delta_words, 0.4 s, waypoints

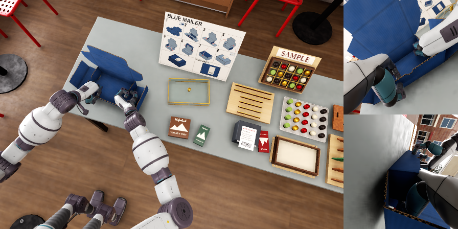R -206 1088 473, 27 39 88, -96 1 29, 0, tips 25 45 134, 28 65 136, 9 56 78. L -388 1099 436, 3 100 7, -42 7 -90, 0, tips 24 -43 132, 29 -62 132, 9 -56 79. Base. Camera 1936, 2 96 29, 100 -2 0

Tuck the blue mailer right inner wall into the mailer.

R left 2 down 8 tipaway 3 tipright 1t501517491i503486490m500500500 L right 2 down 9 away 3 tipnear 1t500500501i500501500m500500501 B500500500
